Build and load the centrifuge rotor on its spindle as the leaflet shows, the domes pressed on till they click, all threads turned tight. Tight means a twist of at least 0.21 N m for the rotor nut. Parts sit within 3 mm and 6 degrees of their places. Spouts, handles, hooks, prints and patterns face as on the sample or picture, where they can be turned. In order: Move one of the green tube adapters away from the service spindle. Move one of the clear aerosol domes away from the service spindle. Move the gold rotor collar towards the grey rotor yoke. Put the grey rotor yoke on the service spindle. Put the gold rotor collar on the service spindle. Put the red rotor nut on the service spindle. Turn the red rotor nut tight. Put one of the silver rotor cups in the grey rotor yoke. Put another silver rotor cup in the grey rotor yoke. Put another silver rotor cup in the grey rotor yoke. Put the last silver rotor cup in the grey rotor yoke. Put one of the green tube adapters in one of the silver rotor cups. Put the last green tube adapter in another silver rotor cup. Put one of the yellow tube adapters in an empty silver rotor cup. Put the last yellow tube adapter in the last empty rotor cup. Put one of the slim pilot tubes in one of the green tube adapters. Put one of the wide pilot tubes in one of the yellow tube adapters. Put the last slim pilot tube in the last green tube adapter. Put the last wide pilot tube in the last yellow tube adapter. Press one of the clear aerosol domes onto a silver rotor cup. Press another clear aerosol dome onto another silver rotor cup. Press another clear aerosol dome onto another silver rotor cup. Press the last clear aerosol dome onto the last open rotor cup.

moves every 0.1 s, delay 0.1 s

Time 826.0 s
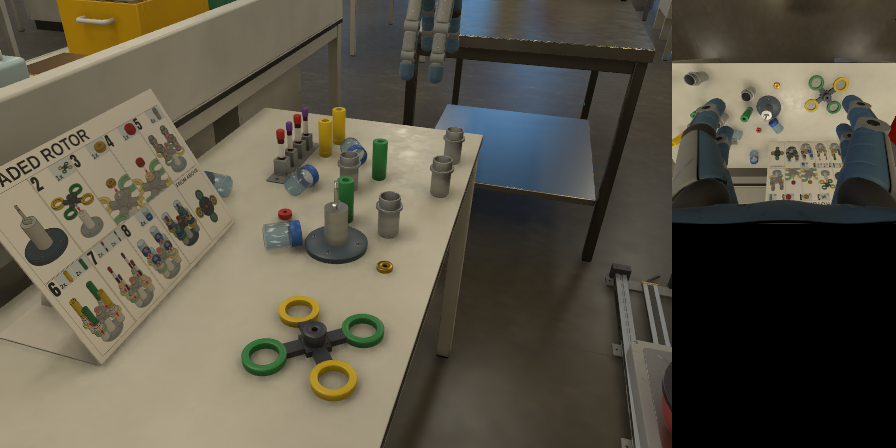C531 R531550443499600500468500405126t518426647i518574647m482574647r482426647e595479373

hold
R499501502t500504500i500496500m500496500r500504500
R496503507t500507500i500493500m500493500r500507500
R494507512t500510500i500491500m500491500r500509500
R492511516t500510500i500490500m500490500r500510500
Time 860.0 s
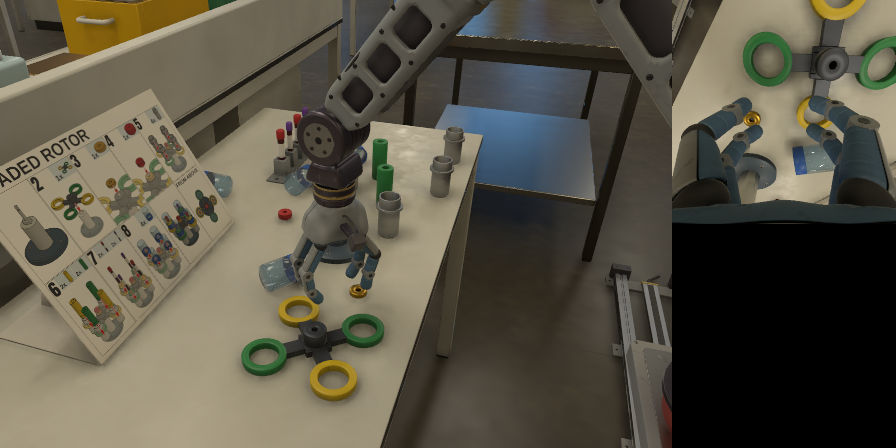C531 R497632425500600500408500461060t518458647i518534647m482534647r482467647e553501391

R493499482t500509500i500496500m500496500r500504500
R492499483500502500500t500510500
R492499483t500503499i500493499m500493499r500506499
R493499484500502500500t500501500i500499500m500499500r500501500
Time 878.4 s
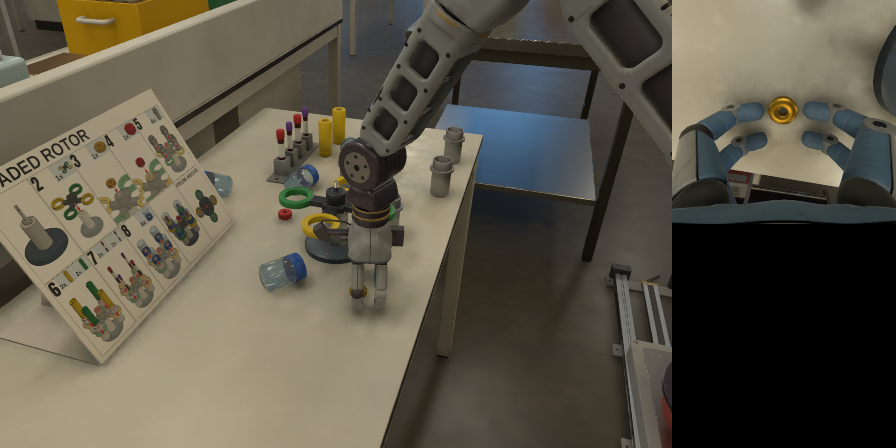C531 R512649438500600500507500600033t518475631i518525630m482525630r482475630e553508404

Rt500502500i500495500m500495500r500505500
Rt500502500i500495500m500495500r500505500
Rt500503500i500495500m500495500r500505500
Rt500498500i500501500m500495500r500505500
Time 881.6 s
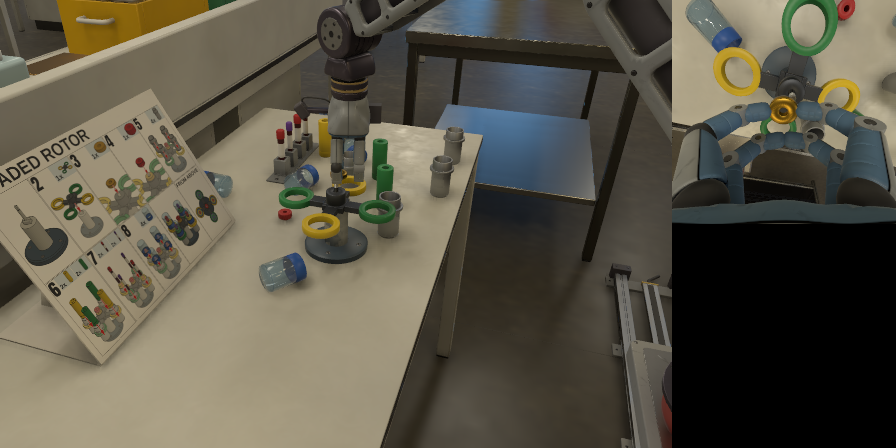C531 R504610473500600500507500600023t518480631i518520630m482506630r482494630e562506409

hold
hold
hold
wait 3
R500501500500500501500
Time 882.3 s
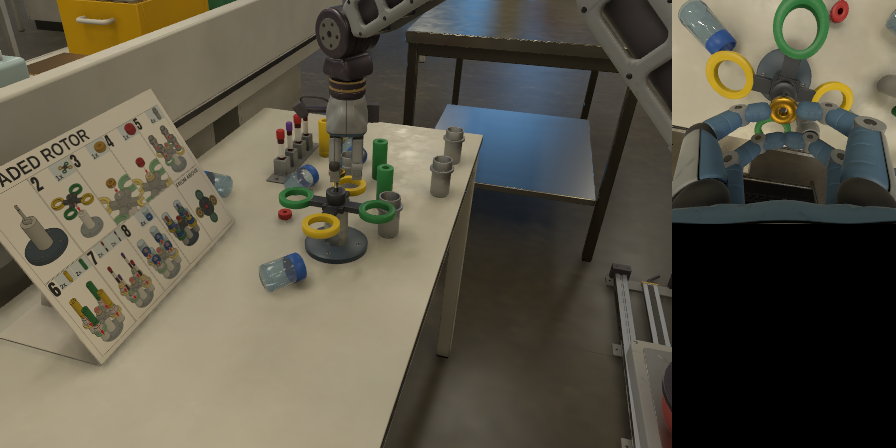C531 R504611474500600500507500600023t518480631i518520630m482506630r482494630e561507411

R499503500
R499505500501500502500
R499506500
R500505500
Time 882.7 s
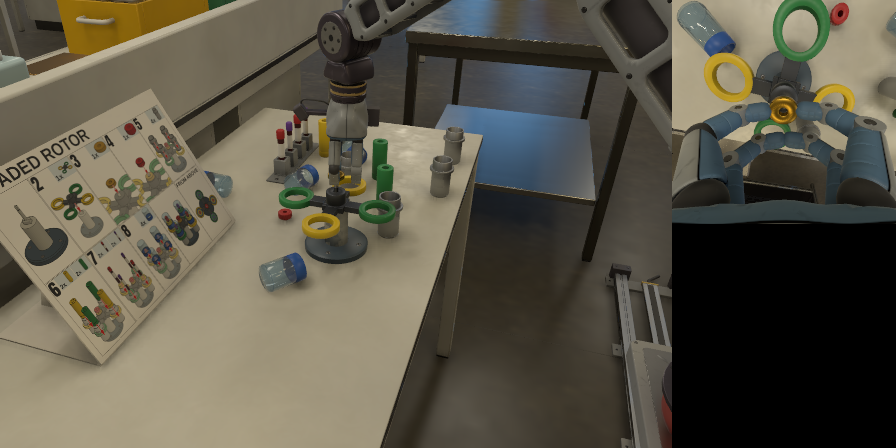C531 R503612474498600501507499600023t518480631i518520630m482506630r482494630e561507411

R500506500
R500506500
R500506500
R500506500
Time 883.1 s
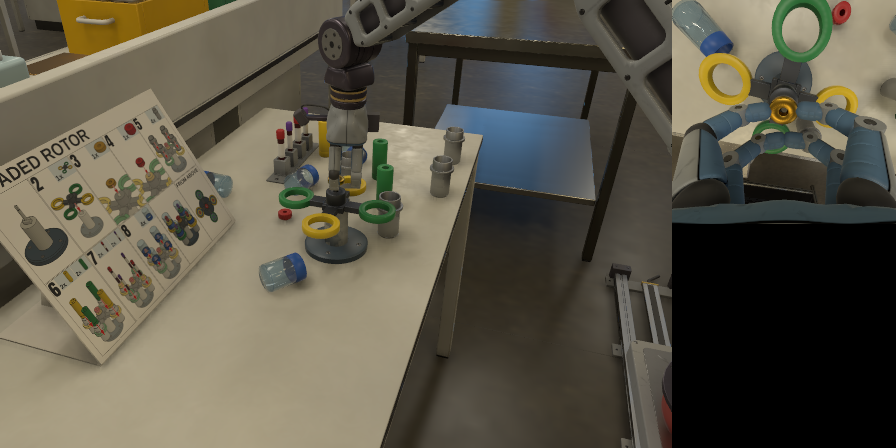C531 R503615474497600501507499600023t518480631i518520630m482506630r482494630e561508411

R500505500
R500506500
R500505500
R500505500
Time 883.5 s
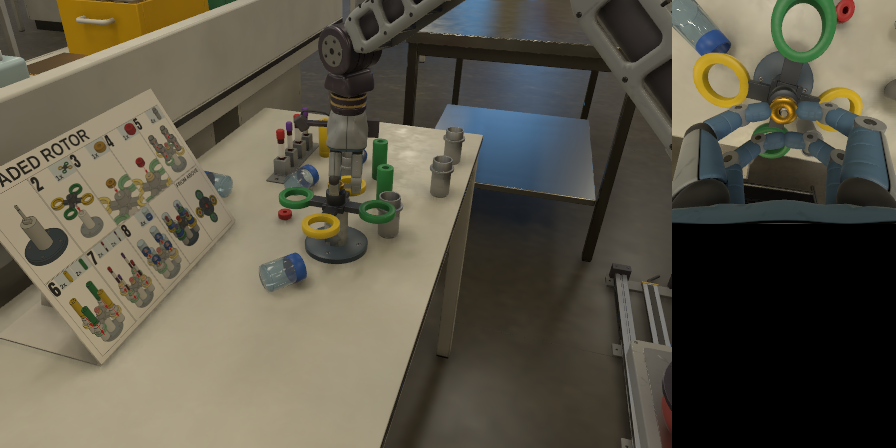C531 R503618474497600501507499600023t518480631i518520630m482506630r482494630e560509412

R500505500
R500506500
R500505500
R500499500
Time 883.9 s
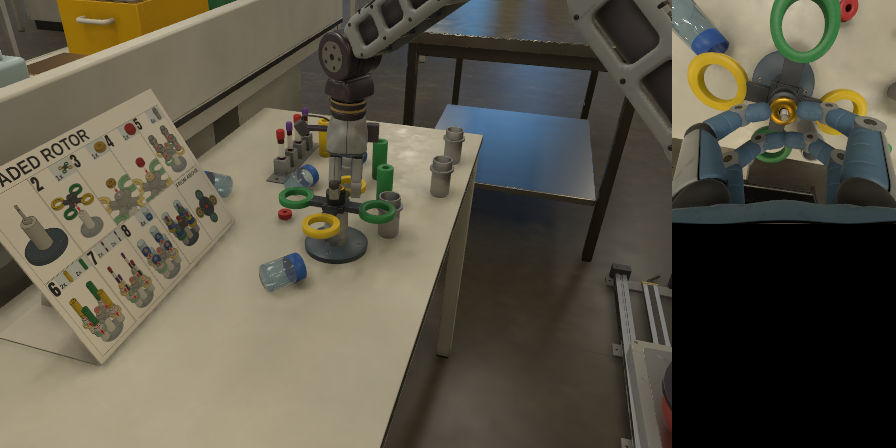C531 R503619474497600501507499600023t518481630i518520630m482506630r482494630e560510412

R500499500
hold
hold
hold
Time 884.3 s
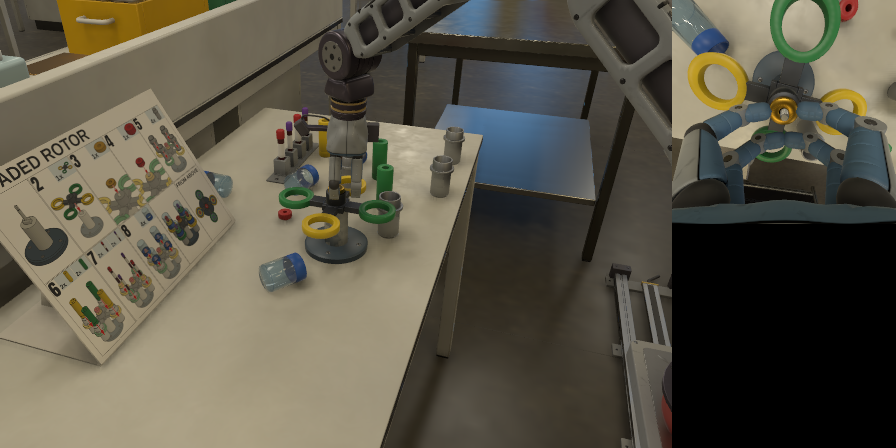C531 R503619474497600501507499600023t518481630i518520630m482506630r482494630e560510412

hold
Rt500503499i500495499m500497499r500503499
R500499500t500501500i500499500m500499500r500501500
Rt500499500i500500499m500501500r500499500
Ri500500499
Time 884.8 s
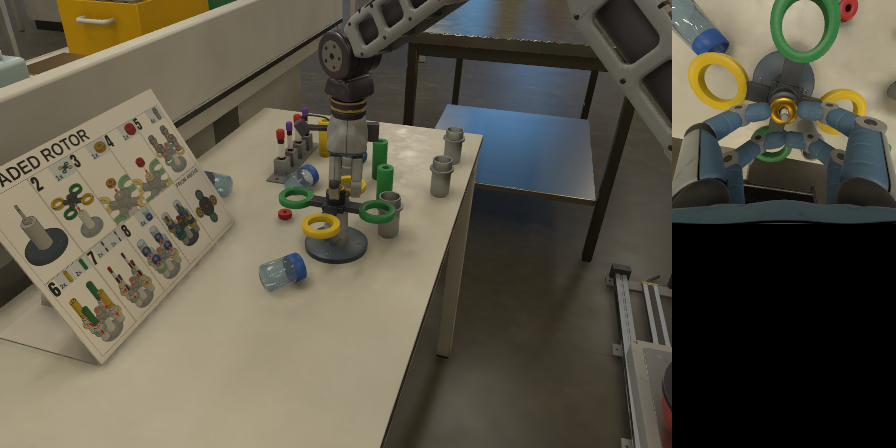C531 R503619474497600501507499600025t518480631i518521631m482507631r482493631e560509412

Rt500499499i500501499m500501499r500499499
Rt500499500i500501500m500501500r500499500
Rt500496500i500504500m500504500r500496500
Rt500494500i500507500m500510500r500490500
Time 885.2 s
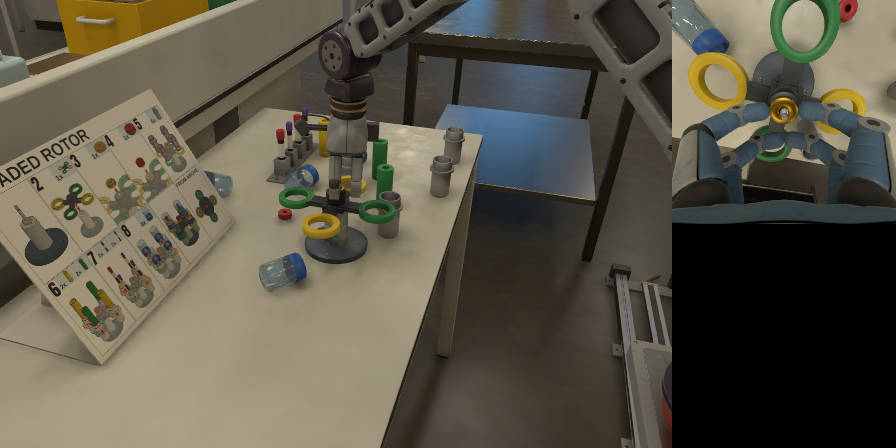C531 R503619474497600501507499600029t518478631i518523630m482509630r482491630e560509412

Rt500492500i500510501m500516500r500484500
R499495500t500502500i500501500m500508500r500492500
R499486500500499500500t500501500i500501500m500506500r500494500
R494480500500494500500t500498500i500503500m500506500r500494500
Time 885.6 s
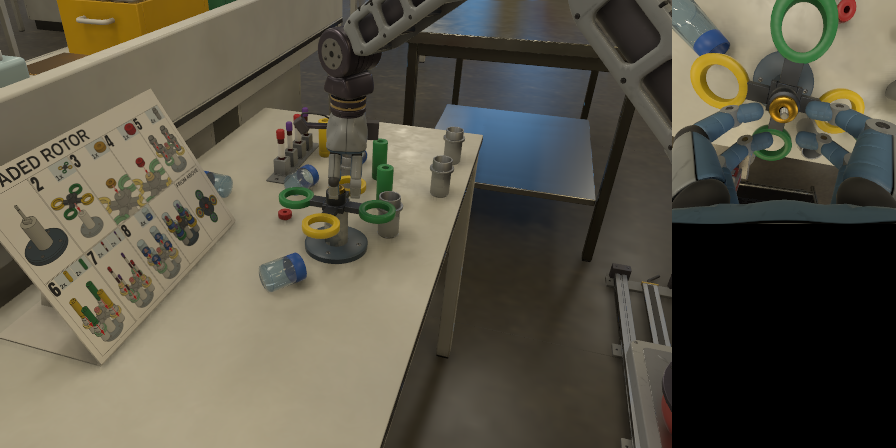C531 R503616474497600501506499600038t518475631i518528631m482521630r482479630e560509412

R484479499500486500500t500495500i500505502m500507500r500493500
R476483498499479499500t500497500i500503501
R474489498499474499500t500501500i500500499
R473495498500472499500
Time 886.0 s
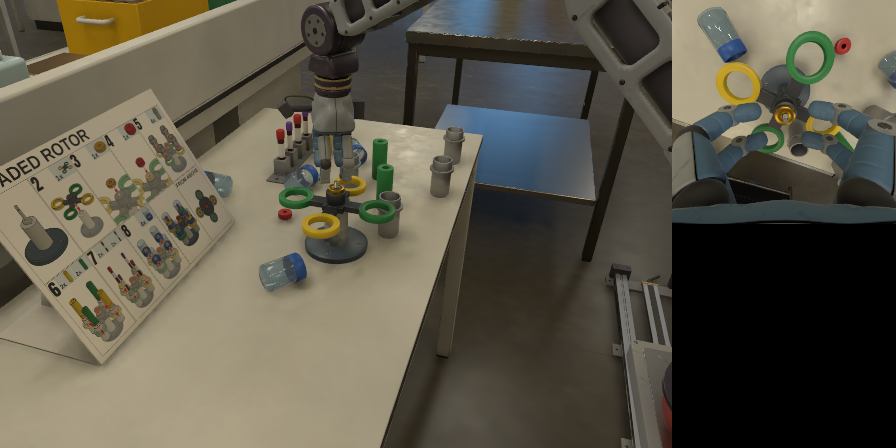C531 R494609474498600500477499597045t518471631i518532632m482527630r482473630e557511411

R472499498500471500500i500498499
R472501498500471500500i500498500
R472502498500472500500i500497500
R472504498500472500500
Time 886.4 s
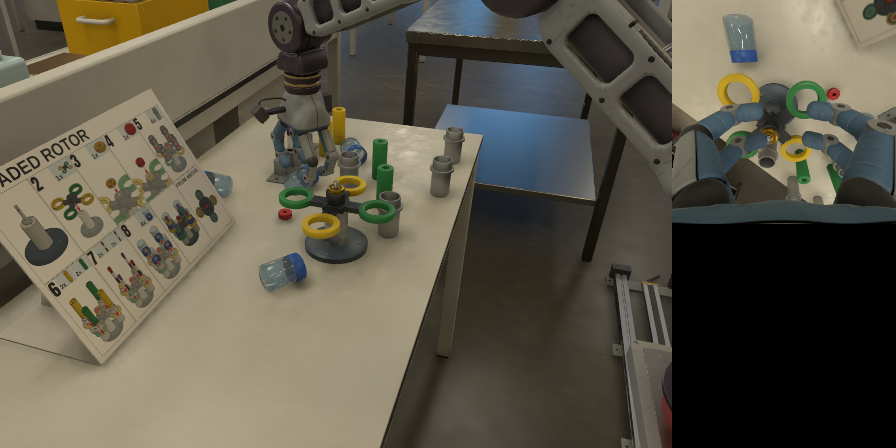C531 R482609473499600500438499579041t518472631i518530631m482528630r482472630e549518412

R472505498500472500500
R472506498500472499500
R471508498501472500500
R472511498500476500500
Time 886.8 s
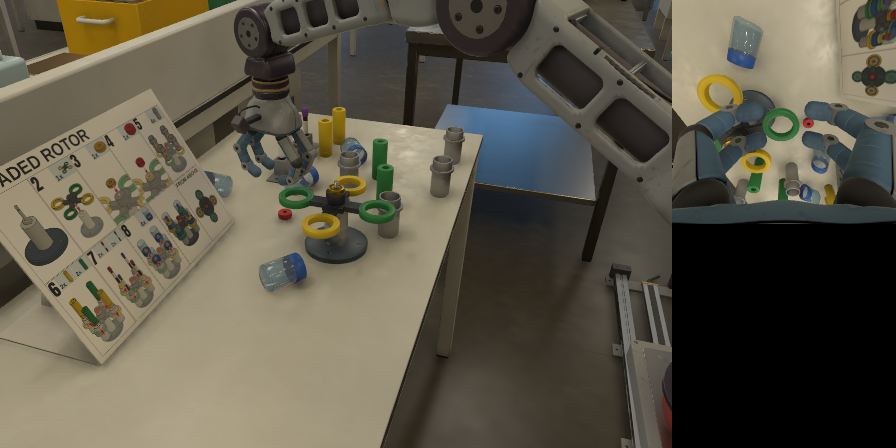C531 R469612473500600500411500546040t518472631i518528631m482528630r482472630e541529414

R477511498500485500500
R484510499500493500500
R492504499
hold
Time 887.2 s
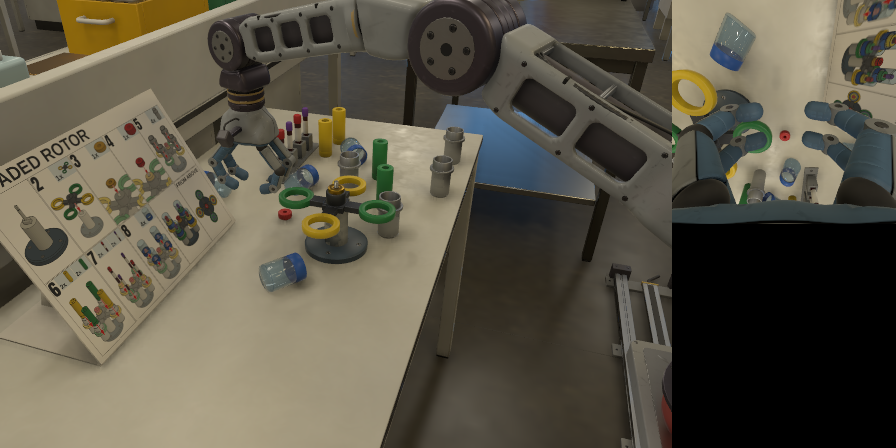C531 R462615472500600500405500532040t518472631i518528631m482528630r482472630e536538414

hold
hold
B500497500
B500486500
B499470500
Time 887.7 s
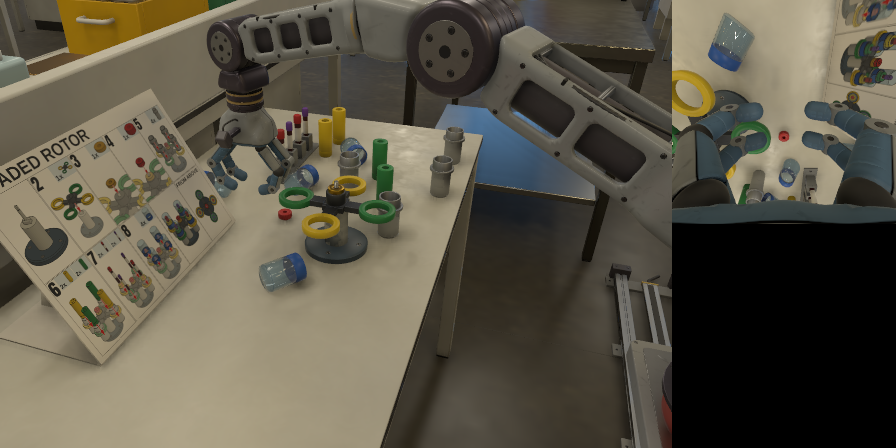C531 R462615473500600500405500533040t518472631i518528631m482528630r482472630e536538416

B499456499
B499448499
R500501500 B498446500
B499450500
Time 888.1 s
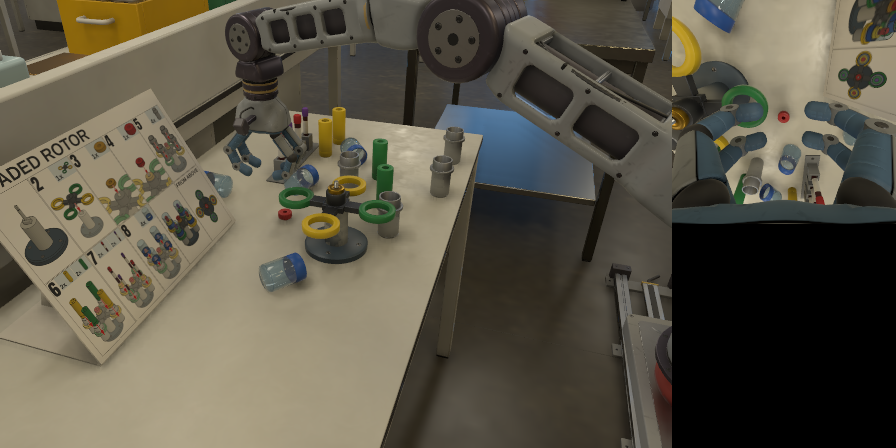C531 R468615489500600500406500533040t518472631i518528631m482528630r482472630e542538431

B500460500
B499475500
hold
hold
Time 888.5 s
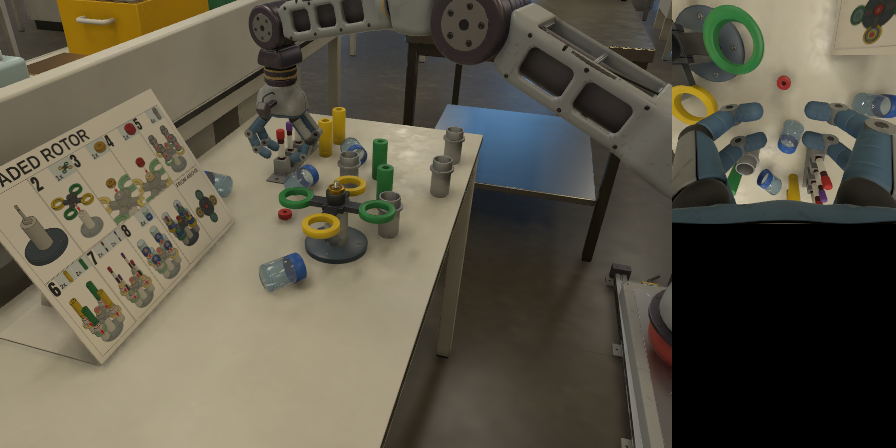C531 R475615506500600499406500533040t518472631i518528631m482528630r482472630e548538448

hold
hold
hold
R500501500
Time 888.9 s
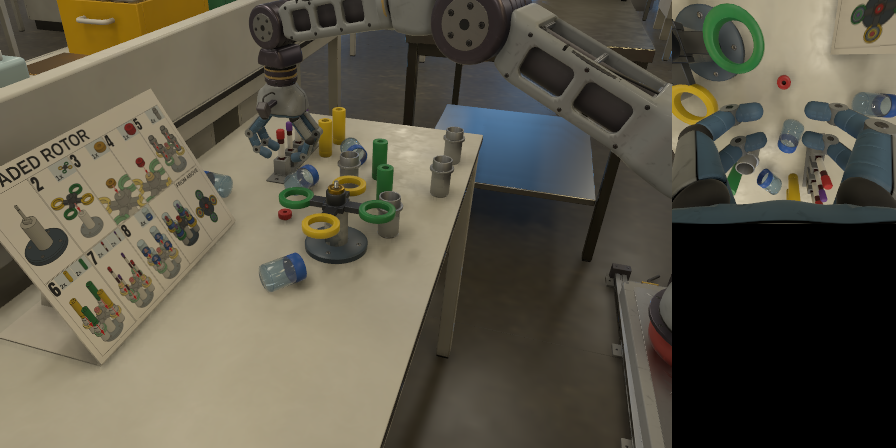C531 R474615505500600500406500533040t518472631i518528631m482528630r482472630e548538447

R500507500
R500516500
R500529500
R500539500
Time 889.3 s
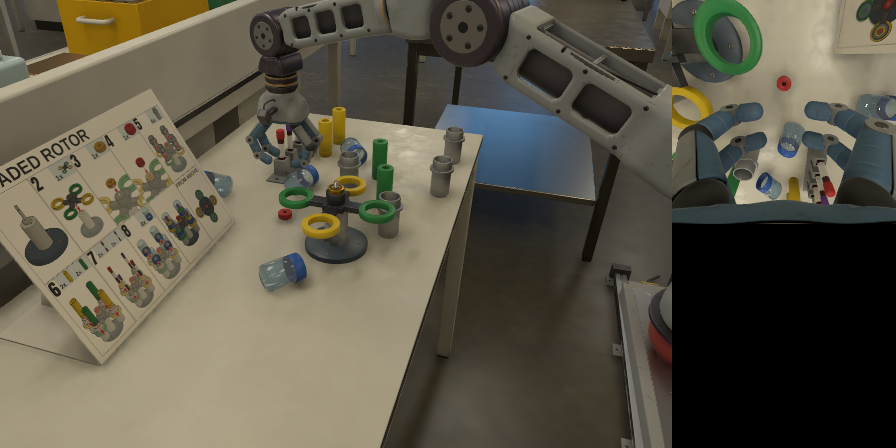C531 R474622505500600500406500533040t518472631i518528631m482528630r482472630e547540448

R500543500
R500541500
R500531501
R500520500
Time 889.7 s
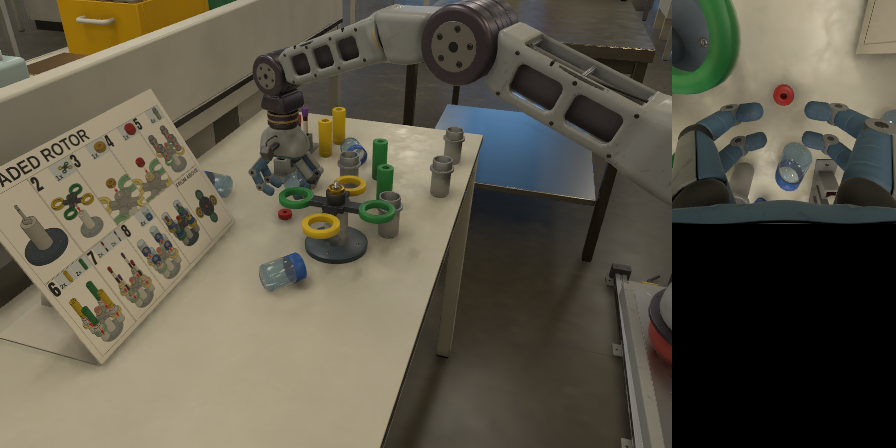C531 R474639505500600499406500533040t518472631i518528631m482528630r482472630e545547450

R500509500
hold
hold
hold
hold
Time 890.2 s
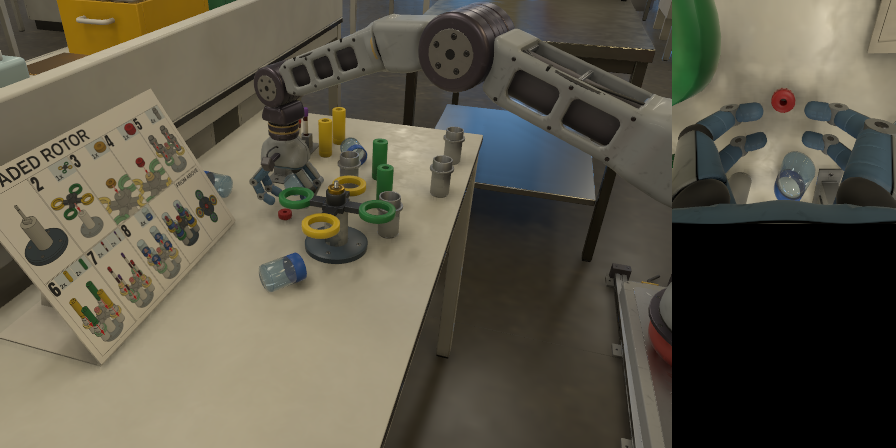C531 R474641505500600500406500533040t518472631i518528631m482528630r482472630e545548450

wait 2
R500508500501499500500
R499516500t500501500i500498500m500499500r500501500
R499517499t500505500i500495500m500495500r500505500
R500511500i500495500
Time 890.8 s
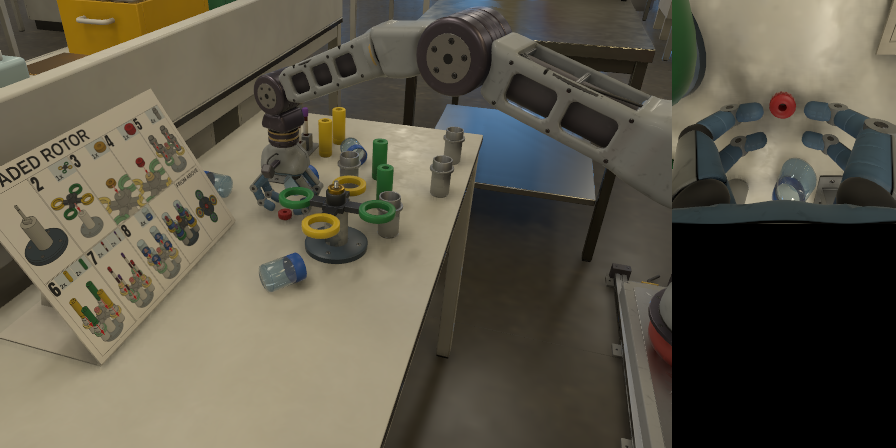C531 R474646505500600500405500532037t518474631i518527631m482526630r482474630e544551450

R501506500i500495500m500495500r500505500
Rt500502500i500495500m500495500r500505500
R500500500t500502500i500495500m500495500r500505500
Rt500503500i500495500m500495500r500505500
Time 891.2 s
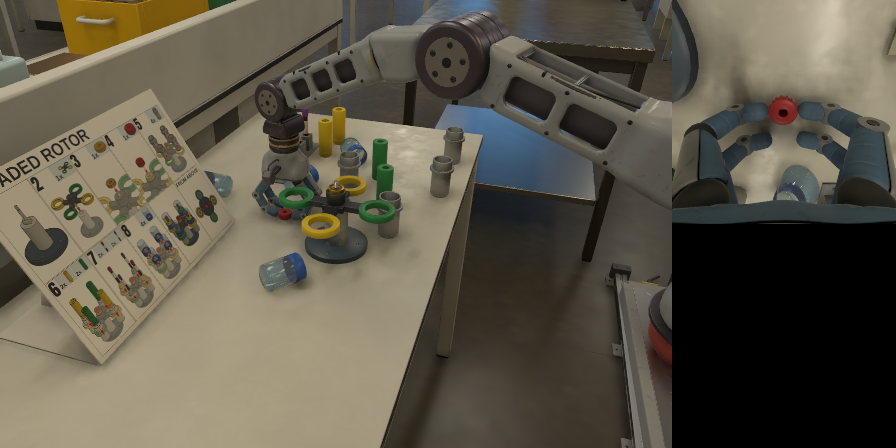C531 R474648505500600501405500532026t518478631i518520631m482520630r482480630e544551450

Rt500503500i500495500m500495500r500505500
Rt500499500i500499500m500495500r500505500
Rm500495500r500505500
Ri500501499m500495500r500505500
